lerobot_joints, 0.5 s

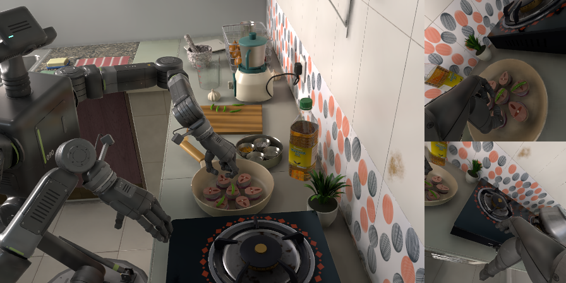R joints 70 59 -40 131 -117 101 -124, 434 -245 984, 0 0 -100, 100 0 0, 96, tips 15 -12 123, 21 106 124, 4 106 125, -13 107 122, -28 104 102. L joints 88 38 -86 106 53 -70 59, 542 102 868, -1 1 -100, -97 24 1, 10, tips 18 -29 107, 18 -65 107, 6 -44 74, -9 -40 65, -21 -39 60. Torso joints 224. Base. Camera 763 -860 1631, -21 81 -54, 98 20 -7
{"right_j1.pos": 69.6, "right_j2.pos": 58.6, "right_j3.pos": -40.1, "right_j4.pos": 130.6, "right_j5.pos": -117.4, "right_j6.pos": 100.8, "right_j7.pos": -124.4, "right_grip.pos": 100, "right_thumb_x.pos": 14.9, "right_thumb_y.pos": -12.0, "right_thumb_z.pos": 123.1, "right_index_x.pos": 21.1, "right_index_y.pos": 105.6, "right_index_z.pos": 124.2, "right_middle_x.pos": 3.9, "right_middle_y.pos": 106.3, "right_middle_z.pos": 125.3, "right_ring_x.pos": -12.6, "right_ring_y.pos": 106.7, "right_ring_z.pos": 121.6, "right_little_x.pos": -28.2, "right_little_y.pos": 104.3, "right_little_z.pos": 102.2, "left_j1.pos": 88.3, "left_j2.pos": 38.4, "left_j3.pos": -86.3, "left_j4.pos": 105.6, "left_j5.pos": 53.1, "left_j6.pos": -69.7, "left_j7.pos": 58.6, "left_grip.pos": 11, "left_thumb_x.pos": 17.6, "left_thumb_y.pos": -28.7, "left_thumb_z.pos": 106.6, "left_index_x.pos": 17.9, "left_index_y.pos": -64.6, "left_index_z.pos": 107.4, "left_middle_x.pos": 5.9, "left_middle_y.pos": -43.7, "left_middle_z.pos": 74.0, "left_ring_x.pos": -9.5, "left_ring_y.pos": -40.2, "left_ring_z.pos": 65.4, "left_little_x.pos": -21.4, "left_little_y.pos": -39.1, "left_little_z.pos": 59.6, "t1.pos": 224.2, "forward.pos": 0.0, "left.pos": 0.0, "turn_left.pos": 0.0}

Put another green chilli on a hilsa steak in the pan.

{"right_j1.pos": 69.5, "right_j2.pos": 58.6, "right_j3.pos": -40.2, "right_j4.pos": 130.5, "right_j5.pos": -117.5, "right_j6.pos": 100.7, "right_j7.pos": -124.5, "right_grip.pos": 100, "right_thumb_x.pos": 14.9, "right_thumb_y.pos": -12.0, "right_thumb_z.pos": 123.1, "right_index_x.pos": 21.1, "right_index_y.pos": 105.6, "right_index_z.pos": 124.3, "right_middle_x.pos": 3.9, "right_middle_y.pos": 106.3, "right_middle_z.pos": 125.3, "right_ring_x.pos": -12.6, "right_ring_y.pos": 106.7, "right_ring_z.pos": 121.6, "right_little_x.pos": -28.2, "right_little_y.pos": 104.3, "right_little_z.pos": 102.2, "left_j1.pos": 87.8, "left_j2.pos": 58.4, "left_j3.pos": -85.1, "left_j4.pos": 111.5, "left_j5.pos": 59.3, "left_j6.pos": -64.9, "left_j7.pos": 48.8, "left_grip.pos": 11, "left_thumb_x.pos": 17.6, "left_thumb_y.pos": -28.5, "left_thumb_z.pos": 106.5, "left_index_x.pos": 17.8, "left_index_y.pos": -64.8, "left_index_z.pos": 107.3, "left_middle_x.pos": 5.8, "left_middle_y.pos": -43.7, "left_middle_z.pos": 74.2, "left_ring_x.pos": -9.5, "left_ring_y.pos": -40.0, "left_ring_z.pos": 65.4, "left_little_x.pos": -21.2, "left_little_y.pos": -39.1, "left_little_z.pos": 59.3, "t1.pos": 224.6, "forward.pos": 0.0, "left.pos": 0.1, "turn_left.pos": 0.0}
